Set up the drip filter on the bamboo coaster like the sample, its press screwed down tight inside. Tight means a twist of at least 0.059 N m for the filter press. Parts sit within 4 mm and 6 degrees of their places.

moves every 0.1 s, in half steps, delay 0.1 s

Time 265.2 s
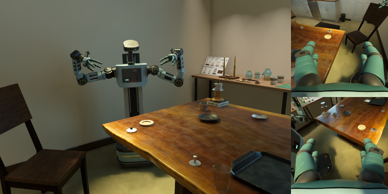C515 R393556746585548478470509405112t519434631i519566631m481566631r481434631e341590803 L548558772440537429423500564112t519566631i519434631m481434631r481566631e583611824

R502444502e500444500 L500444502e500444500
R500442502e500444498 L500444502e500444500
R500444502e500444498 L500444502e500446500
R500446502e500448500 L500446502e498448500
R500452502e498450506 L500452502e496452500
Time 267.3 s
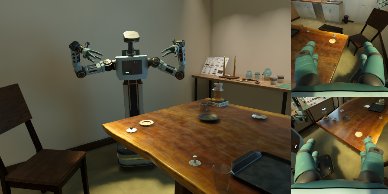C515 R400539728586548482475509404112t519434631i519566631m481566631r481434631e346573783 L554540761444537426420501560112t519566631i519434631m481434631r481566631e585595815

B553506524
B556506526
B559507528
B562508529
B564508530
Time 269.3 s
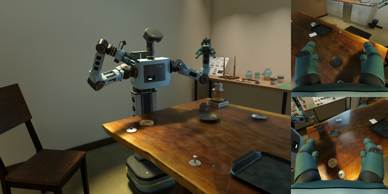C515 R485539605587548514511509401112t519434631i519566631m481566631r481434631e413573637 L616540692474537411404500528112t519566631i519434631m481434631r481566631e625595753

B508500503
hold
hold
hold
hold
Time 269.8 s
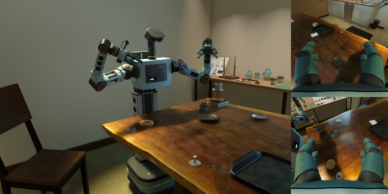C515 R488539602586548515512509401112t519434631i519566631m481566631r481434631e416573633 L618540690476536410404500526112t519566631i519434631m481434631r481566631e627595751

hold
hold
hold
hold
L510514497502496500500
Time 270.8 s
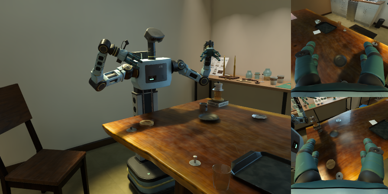C515 R488539602586548515512509401112t519434631i519566631m481566631r481434631e416573633 L626550686483540410402500519112t519566631i519434631m481434631r481566631e622602753

L585604463514470497500e461544513
L587606462514470497500e463538514
L587606462514470499500
L587606462514470499500
L587606462514470499500
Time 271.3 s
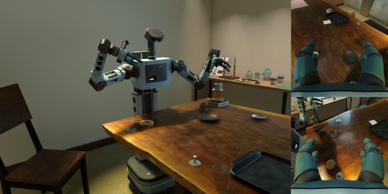C515 R488539602586548515512509401112t519434631i519566631m481566631r481434631e416573633 L642569679499547412400500502112t519566631i519434631m481434631r481566631e616608755

L589606462514470499500
L589606462514470501500
L589606462514470501500
L587606462514470501500
L587606462512470501500e503504482
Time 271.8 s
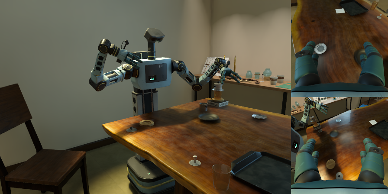C515 R488539602586548515512509401112t519434631i519566631m481566631r481434631e416573633 L660590670515556418402499482112t519566631i519434631m481434631r481566631e613611757

L587606462512470503500e508504472
L587606460512470503500e512502465
L587604460512470503500e517498457
L587604458512470503500e517496449
L585604457512470503500e518496439
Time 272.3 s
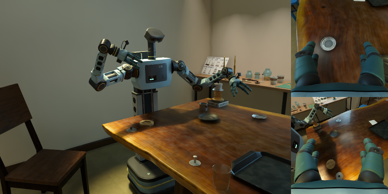C515 R488539602586548515512509401112t519434631i519566631m481566631r481434631e416573633 L678613662528564428407499463112t519566631i519434631m481434631r481566631e615611751

L583602455512470505500e519494429
L575594457510472505500e515494423
L565582460510476503500
L548562467506480502500
L532544476504486500500
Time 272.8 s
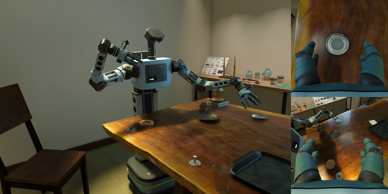C515 R488539602586548515512509401112t519434631i519566631m481566631r481434631e416573633 L695633653538570440416499446112t519566631i519434631m481434631r481566631e619609737

L517524485
hold
hold
hold
hold
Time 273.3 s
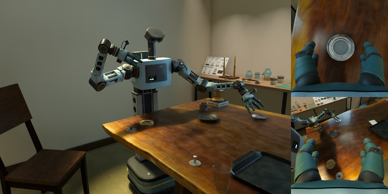C515 R488539602586548515512509401112t519434631i519566631m481566631r481434631e416573633 L699639650541571443419500441112t519566631i519434631m481434631r481566631e620608732

hold
hold
L498496502
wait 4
L502508494
L507516484
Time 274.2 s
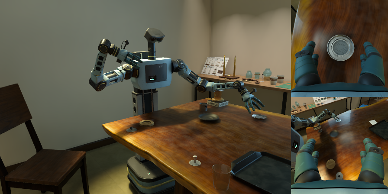C515 R488539602586548515512509401112t519434631i519566631m481566631r481434631e416573633 L699639650541571443419500441112t519566631i519434631m481434631r481566631e620608732

L512526475
L516532469
L518534469
L518532471
L516528477
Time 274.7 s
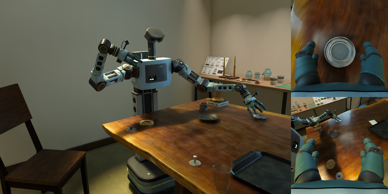C515 R488539602586548515512509401112t519434631i519566631m481566631r481434631e416573633 L702644645541572443419500442112t519566631i519434631m481434631r481566631e620606725

L513522483
hold
hold
hold
Lt500494500i500506500m500506500r500494500
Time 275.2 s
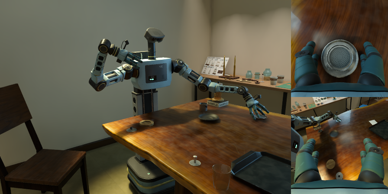C515 R488539602586548515512509401112t519434631i519566631m481566631r481434631e416573633 L704649641541572443419500442112t519566631i519434631m481434631r481566631e621603719

Lt500488500i500512500m500512500r500488500
Lt500495501i500503501m500503501r500497501
Lt500496501i500508502m500508502r500492502
Lt500497500i500504500m500504500r500496500
Lt500498499i500502499m500502499r500498499
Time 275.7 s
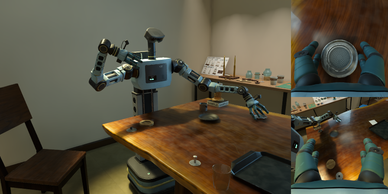C515 R488539602586548515512509401112t519434631i519566631m481566631r481434631e416573633 L704649641541571443419500441101t519558632i519441632m481441632r481559632e621603719

Lt500498499i500500499m500495499r500505499
Lt500501500i500498500m500499500r500501500
Lt500496501i500506501m500507501r500493501
Lt500493501i500512502m500515502r500485502
Lt500499499i500502499m500502499r500498499
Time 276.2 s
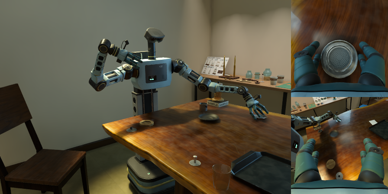C515 R488539602586548515512509401112t519434631i519566631m481566631r481434631e416573633 L704649641541571443419500441094t519555632i519444632m481443632r481557632e621603719

Lt500501499i500498499m500501500r500499500
Lt500499500i500501500m500507501r500493501
Lt500502500i500497499m500503500r500497500
hold
hold
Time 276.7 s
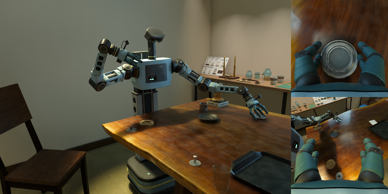C515 R488539602586548515512509401112t519434631i519566631m481566631r481434631e416573633 L704649641541571443419500441088t519552632i519448632m481444631r481556631e621603719

L498490502m500504500r500497500
L498480502500502500500r500496500
L498462502500504500500m500504500
L500444502500506500500m500504500r500495500
L500422502500508500500e512484503
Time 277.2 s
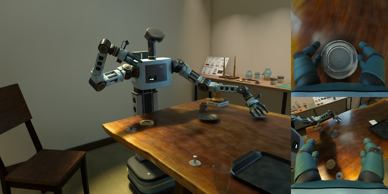C515 R488539602586548515512509401112t519434631i519566631m481566631r481434631e416573633 L704646641541572443419500442092t519554631i519446631m481445631r481556630e621603720

L500404502500510500500m500505501r500495501e514478501
L498398502500510500500e516476499
L498404502500510500500m500506501r500495501
L500422502500508500500
L500440502500506500500r500494502
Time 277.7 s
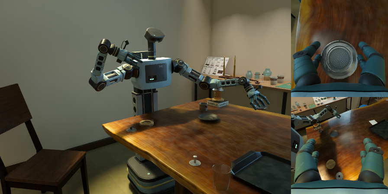C515 R488539602586548515512509401112t519434631i519566631m481566631r481434631e416573633 L704629641537572441415500447092t519554631i519446631m481445630r481555630e624600721

L500464502m500506502
hold
Lm500507502r500493501
Lr500493501
hold
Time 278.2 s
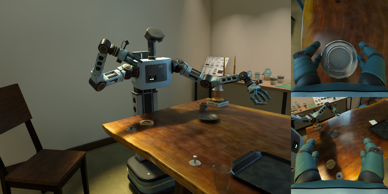C515 R488539602586548515512509401112t519434631i519566631m481566631r481434631e416573633 L705621641536572440414500449092t519554631i519446631m481445631r481555631e626597721

Lm500508501r500493501
hold
Lr500492501 B500499501
Lm500508501 B500497502
B500495502
Lm500509501 B500494503
Lr500491501 B500493504
B500492505
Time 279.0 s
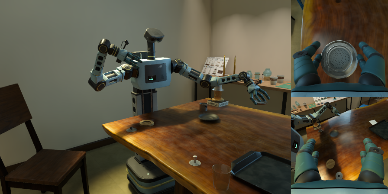C515 R487539601586548516513509401112t519434631i519566631m481566631r481434631e415573631 L704621642536572440414500449092t519554631i519446631m481445631r481555631e624597721

B500491505
B500490505
B500489505
Lm500510502 B500489505
Lr500490502 B500489506
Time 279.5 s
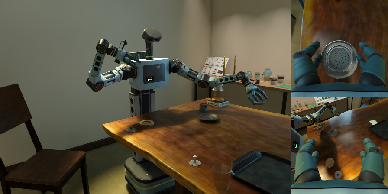C515 R485539598586548517515509401112t519434631i519566631m481566631r481434631e412573627 L701621643537572441415500447092t519554631i519446631m481445631r481555631e620597721

B500490506
B500491505
Lr500490501 B500491504
Lm500511501 B500492504
Lr500489501 B500493504
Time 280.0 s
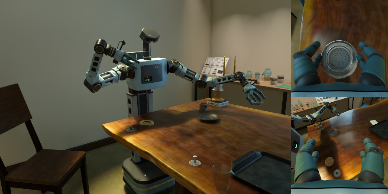C515 R483539595586548519516509402112t519434631i519566631m481566631r481434631e409573623 L698621645538572442416500446092t519554631i519446631m481445631r481555631e615597720

B500494503
Lm500511501 B500495503
hold
hold
B500499500
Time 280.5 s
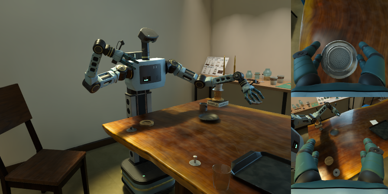C515 R481539594586548520518509402112t519434631i519566631m481566631r481434631e408573621 L696621645539572442417500445092t519554631i519446631m481445631r481555631e613597720

Lm500512501r500488501 B500498501
B500496502
B500495503
B500493503
B500492504
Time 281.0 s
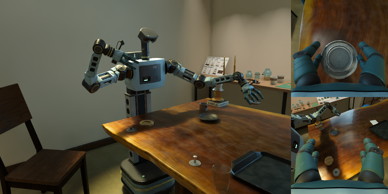C515 R481539593585548520518509402112t519434631i519566631m481566631r481434631e407573620 L695621646539572442417500444092t519554631i519446631m481446631r481555631e611597720

Lr500488502 B500491505
B500491505
Lm500513502 B500490505
Lr500487502 B500490505
B500489506
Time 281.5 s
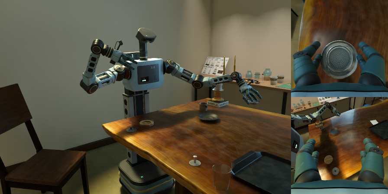C515 R479539591585548522520509402112t519434631i519566631m481566631r481434631e405573616 L692621647540572443418500443092t519554631i519446631m481446631r481555631e607597720

B500490506
B500490506
Lr500486502 B500491505
B500491504
B500492504
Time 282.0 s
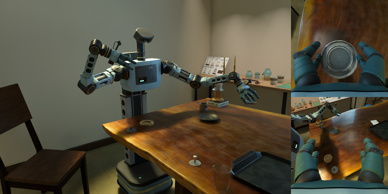C515 R477539587585548524522509403112t519434631i519566631m481566631r481434631e402573611 L689621648541572444419500441092t519554631i519446631m481446631r481555631e603597720

Lm500514502 B500493503
B500495503
B500497502
hold
Lr500486501 B500499500
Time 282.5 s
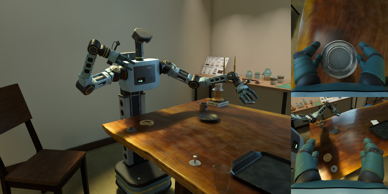C515 R476539586584548524523509403112t519434631i519566631m481566631r481434631e401573609 L687621649542572444420500440092t519554631i519446631m481445631r481554631e600597719

B500498501
B500497502
Lm500515502 B500496502
B500494503
Lr500486502 B500493504
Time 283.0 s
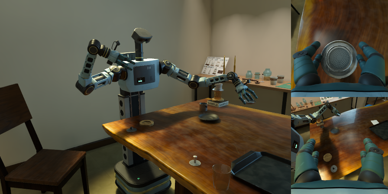C515 R475539585584548525523509403112t519434631i519566631m481566631r481434631e400573608 L686621649542572444420500440092t519554631i519446631m481445631r481554631e599597719

B500492504
B500491504
Lm500515501r500485501 B500490505
B500490506
Lm500516501 B500490506
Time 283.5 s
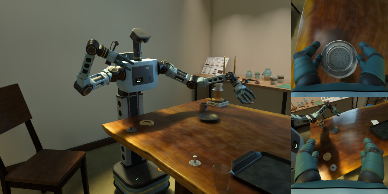C515 R474539583584548526525509404112t519434631i519566631m481566631r481434631e398573604 L683621650543572445421500439092t519554631i519446631m481446631r481555631e595597718

B500489506
B500489505
Lr500484502 B500490505
B500491505
B500492505
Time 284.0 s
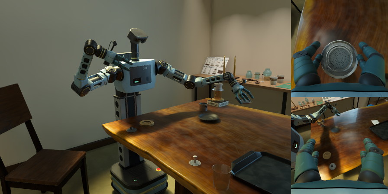C515 R472539579583548528527509404112t519434631i519566631m481566631r481434631e396573599 L680621651544572446422500437092t519554631i519446631m481446631r481555631e590597718

B500493504
Lr500483502 B500494503
B500495502
hold
hold
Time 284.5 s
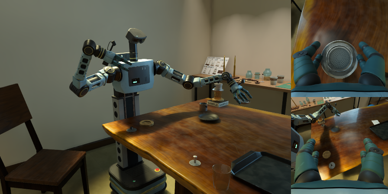C515 R470539577583548529528509404112t519434631i519566631m481566631r481434631e394573596 L678621652545572447423500436092t519554631i519446631m481446631r481555631e587597717

B500499501
B500498501
Lr500482502 B500497502
B500495503
B500494504
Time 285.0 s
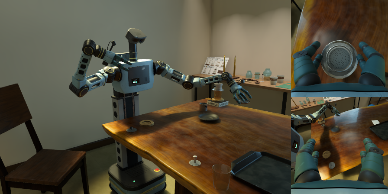C515 R470539577583548529528509405112t519434631i519566631m481566631r481434631e394573595 L677621652545572447423500436092t519554631i519446631m481446631r481554631e586597717

B500493504
B500491504
B500490505
Lm500517502 B500490505
B500490505
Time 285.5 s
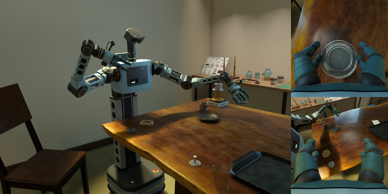C515 R469539574582548531530509405112t519434631i519566631m481566631r481434631e392573592 L675621653546572447424500434092t519554631i519446631m481446631r481554631e583597716

B500489505
B500489506
B500490506
B500491505
Lm500518502 B500491504
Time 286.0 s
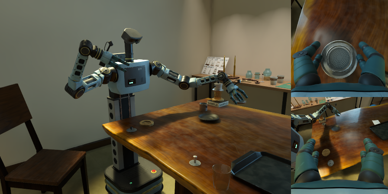C515 R467539571582548532532509406112t519434631i519566631m481566631r481434631e390573587 L671621654547572448426500433092t519554631i519446631m481445631r481554631e578597716

B500492504
B500494504
B500495503
B500496502
hold
